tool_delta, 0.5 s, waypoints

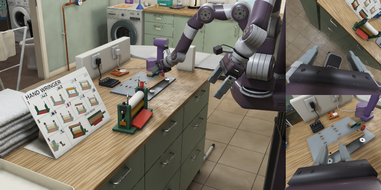R 81 681 1924, -50 57 65, 79 0 61, 37. L 262 472 1145, -47 87 14, -1 -16 99, 94. Base. Camera 836, 0 40 92, 100 0 0

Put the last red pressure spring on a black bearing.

R540649622461500525503 L500501500500500500500
